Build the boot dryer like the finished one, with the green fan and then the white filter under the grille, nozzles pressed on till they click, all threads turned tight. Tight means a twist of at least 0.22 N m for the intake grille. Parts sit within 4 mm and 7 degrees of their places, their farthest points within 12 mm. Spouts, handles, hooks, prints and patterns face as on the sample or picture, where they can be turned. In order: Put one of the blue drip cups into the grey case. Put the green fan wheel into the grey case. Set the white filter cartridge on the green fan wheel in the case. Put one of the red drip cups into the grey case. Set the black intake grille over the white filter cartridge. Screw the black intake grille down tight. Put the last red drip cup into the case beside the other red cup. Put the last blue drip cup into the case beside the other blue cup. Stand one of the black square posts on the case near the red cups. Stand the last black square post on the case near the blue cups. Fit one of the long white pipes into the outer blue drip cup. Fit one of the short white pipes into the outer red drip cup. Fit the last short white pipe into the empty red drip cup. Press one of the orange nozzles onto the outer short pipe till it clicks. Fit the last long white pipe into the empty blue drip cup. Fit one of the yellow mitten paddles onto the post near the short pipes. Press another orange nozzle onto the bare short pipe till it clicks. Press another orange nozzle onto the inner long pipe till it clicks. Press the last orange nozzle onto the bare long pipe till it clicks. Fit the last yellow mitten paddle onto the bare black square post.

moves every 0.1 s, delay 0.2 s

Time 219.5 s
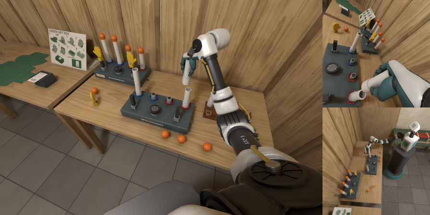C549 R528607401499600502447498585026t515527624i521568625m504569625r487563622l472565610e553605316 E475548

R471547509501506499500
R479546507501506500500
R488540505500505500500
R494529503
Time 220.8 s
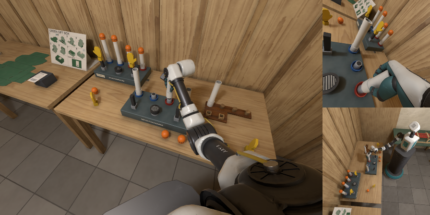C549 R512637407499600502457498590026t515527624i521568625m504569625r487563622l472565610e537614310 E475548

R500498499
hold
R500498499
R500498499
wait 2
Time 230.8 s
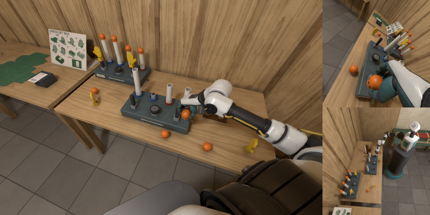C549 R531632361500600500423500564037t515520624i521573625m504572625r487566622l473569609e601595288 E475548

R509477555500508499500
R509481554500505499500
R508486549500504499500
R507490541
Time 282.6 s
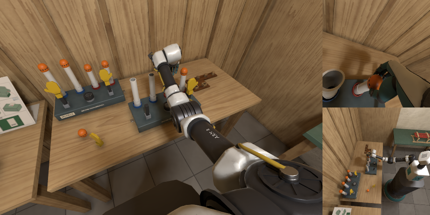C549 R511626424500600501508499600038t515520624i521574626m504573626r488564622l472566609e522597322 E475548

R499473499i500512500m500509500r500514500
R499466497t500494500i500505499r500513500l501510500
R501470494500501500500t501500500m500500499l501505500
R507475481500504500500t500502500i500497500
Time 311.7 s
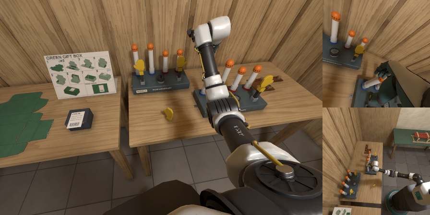C549 R550599411500600501523499597054t515512624i521581625m504582626r488582622l473584609e550598322 E475548

R453523465499508501500
R454528466499508501500
R456532468499508500500
R459536470500507500500
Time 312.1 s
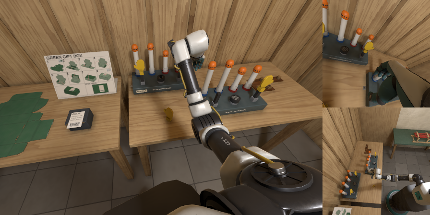C549 R533608398500600501534500594054t515512624i521581625m504582626r488582622l473584609e537610314 E475548

R462541472500507500500
R467545475500508500500
R472549479499508500500
R478552483499508500500
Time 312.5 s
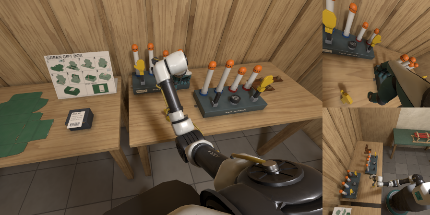C549 R519623388500600501543499590054t515512624i521581625m504582626r488582622l473584609e524620302 E475548

R485549488500507500500
R490543492500506500500
R495532496500504500500
R497520498
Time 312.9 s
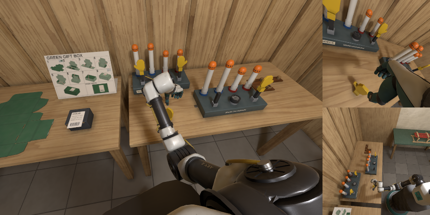C549 R512642384500600500551500586054t515512624i521581625m504582626r488582622l473584609e519625291 E475548

R499510499501501500500
R499505498
R500502498500501500500
hold
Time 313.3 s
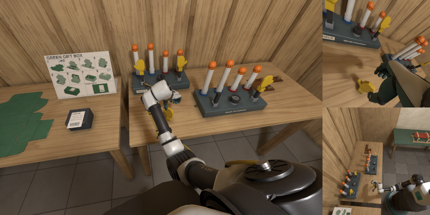C549 R512649383500600500553500585054t515512624i521581625m504582626r488582622l473584609e519626289 E475548

hold
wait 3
R500498500
hold
hold
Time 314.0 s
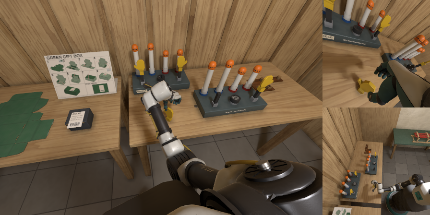C549 R512649383500600500554500584054t515512624i521581625m504582626r488582622l473584609e519626289 E475548

hold
R499509499t500506500i500494500m500494500r500494500l500495500
R498521498t500512500i500488500m500488500r500488500l500489500
R498533498t500512500i500488500m500487500r500488500l500489500
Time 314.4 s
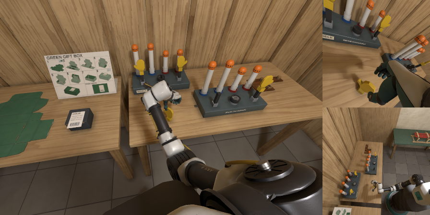C549 R512650384500600500554500584052t515513624i521580625m504580626r488581622l473583609e519626289 E475548

R499536499t500503500i500498500m501499500r500494500l500494500
R500534499t501516496i500492498m501496498r500496500l500496500
R500530498t500502500i500497500m500497500r500498500
R499522498t499501501m500496500
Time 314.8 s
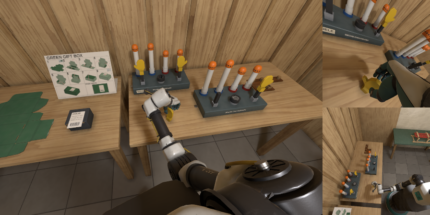C549 R512663384500600500554500584030t516525624i521570625m504571625r488569622l473572609e520628287 E475548

R499515499t500507498i500495499m500497499
R499508499t500498501i500499500m500499500
R500502499i500502500m500500501
Rm500501501
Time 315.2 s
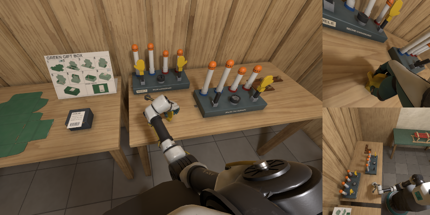C549 R511670384500600500554500584018t515532623i521564624m504566624r488568622l473570609e521628286 E475548

hold
hold
Rt500506500i500496500m500495500r500494500l500495500
hold
Rt500506500i500496500m500495500r500494500l500495500
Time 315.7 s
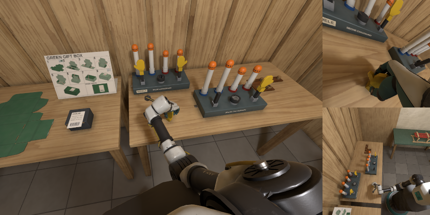C549 R511671384500600500554500584024t515527625i521567625m504566626r488567622l473569609e521629286 E475548

Rt500505500i500496500m500494500r500494500l500494500
Rt500505500i500496500m500494500r500494500l500494500
Rt500505500i500496500m500494500r500494500l500494500
Ri500495500m500494500r500494500l500494500
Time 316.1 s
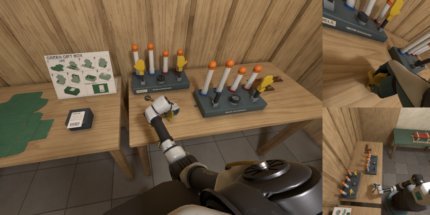C549 R512671384500600500554500584011t515534625i521561625m504559626r488558622l472561610e521629286 E475548

Rt500505498i500498499m500498499r500497500
Rt501514495i499495498m500497498
Rt502522491i499492497m500496497
R500493499500499500500t502522491i499490496m500495497r500499499
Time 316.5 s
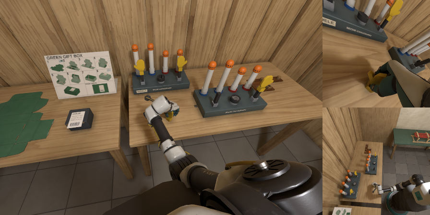C549 R511671384500600500554500584008t516535625i521560625m504557626r488554622l472556610e521629286 E475548

R502482499500498500500t501521492i500488496m500493497r500496498
R510470501501494500500t501519493
R523460504501489500500
R536457507500485500500m501493497
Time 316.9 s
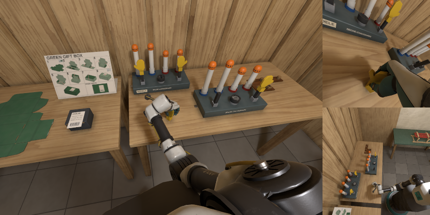C549 R513665384500600500551500586006t516537624i521561625m503557626r487553622l472555610e522629286 E475548

R544457509500483500500
R548460510500482500500
R549462510500482500500
R550464510500482500500t500520492r501498499
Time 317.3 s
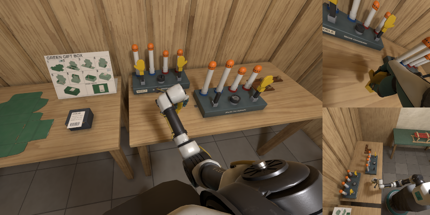C549 R528651387500600500532500595006t516537624i521560625m504556626r487553621l472555610e539628290 E475548

R551465510500482500500
R552467510500482500500
R552468510500483500500
R552469510500483500500
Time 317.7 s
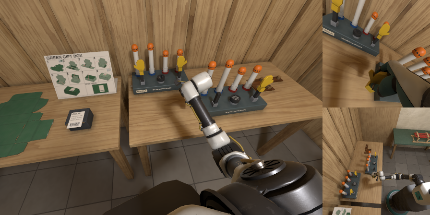C549 R547638392500600500509500600006t516537624i521560625m504556626r488553622l472555610e567619295 E475548

R552470511500483500500
R550473510500483500500
R546477510500485501500
R540482508500487501500
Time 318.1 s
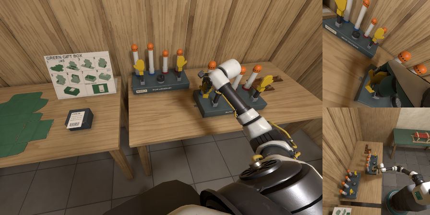C549 R567628396501600500486500599006t516537624i521560625m504556626r488553622l472555610e592599297 E475548

R533487507501490500500
R524492504501493500500
R517497503500495500500
R511500501500497500500
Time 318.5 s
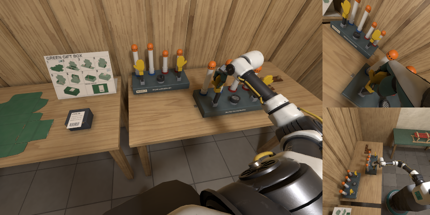C549 R580623399500600501472500596006t516537624i521560625m504556626r488553622l472555610e600587297 E475548

R505502501500498500500t499520492
R502502499
R500502499500499500500
hold
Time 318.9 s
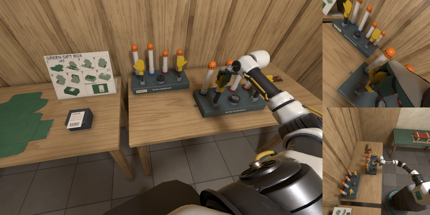C549 R583624400500600500469500595006t516537624i521560625m504557626r488553622l472555610e600586298 E475548

hold
hold
R498502498500496500500
R497507498500493500500
R498509498500491500500
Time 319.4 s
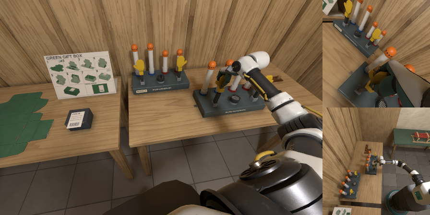C549 R584624400500600500468500595006t516537624i521560625m504557626r488553622l472555610e600586298 E475548

R498508499500493500500
R499505499500500500500
R499503499500507500500
R500501499500506500500
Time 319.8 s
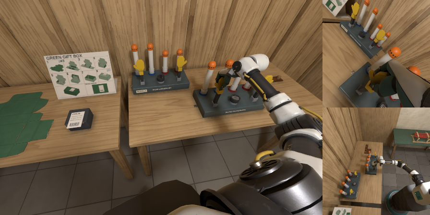C549 R583628400500600500459500591006t516537624i521560625m504557626r488553622l472555610e598588298 E475548

R499501499500500500500
R499501499500497500500
Rt498520492
hold
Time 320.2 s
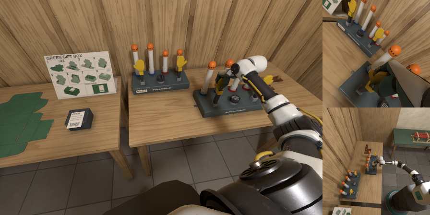C549 R583629400500600500463500593006t516537624i521560625m504557626r488553622l472555610e598589298 E475548

hold
R500505498
R500511498
R500516498
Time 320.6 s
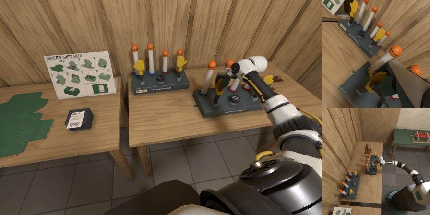C549 R583629400500600500462500592006t516537624i521560625m504557626r488553622l472555610e598589298 E475548

R499516499
R499512499
hold
hold
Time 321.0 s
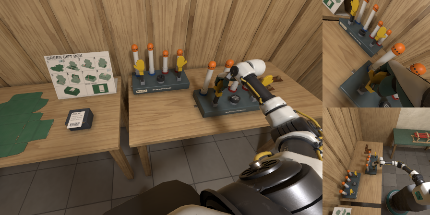C549 R583634400500600501462499592006t516537624i521560625m504556625r488553621l472555610e597591298 E475548

R500502498t499515495i499491497m501495498r500499500
R500499499t499505498i500497499m500498499
R500498499t500499500i500501500m500501500r500501500l500501500
R499495499t500497500i500503500m500503500r500503500l500504500
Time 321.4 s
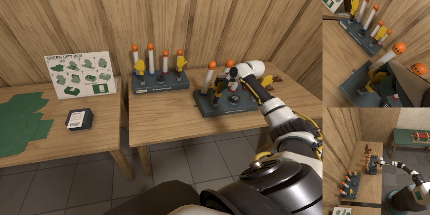C549 R584634400500600501462499592006t516537624i521560625m504557626r488553622l472555610e597591298 E475548

R499483498t500496500i500505500m500505500r500506500l500506500
R499468498t499483500i500517500m500517500r500519500l500520500
R499452498t499473500i500526500m500525500r500526500l500525501
R498445498t500474500i500522500r500528500l499526499
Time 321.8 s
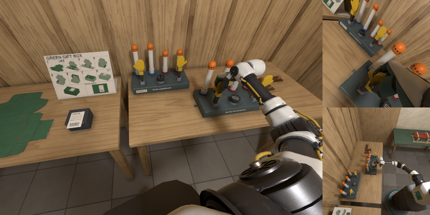C549 R583631400500600500462500592015t516532624i521564625m504561626r488558622l472560610e598588298 E475548

R499444499t500484500m500516500l501516498
R499451499
R499461499r500503500l501503499
R499471498
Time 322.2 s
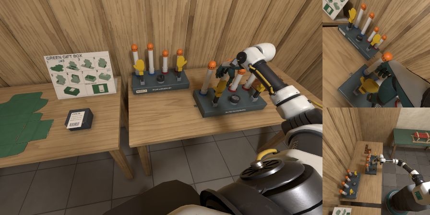C549 R583612400500600500462500592068t515505625i521589625m504587626r488588622l472590609e601580300 E475548

R499483498
hold
R499498499
hold
